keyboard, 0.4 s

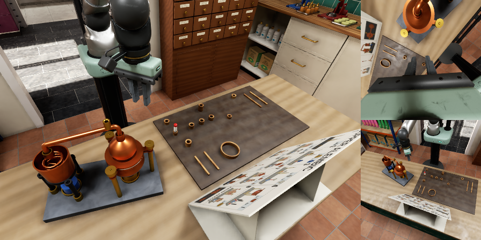R -94 338 434, 0 100 0, -92 0 40, 24. Base. Camera 588, 2 69 72, 100 -4 0

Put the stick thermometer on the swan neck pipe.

> d58 f46 w57 q24
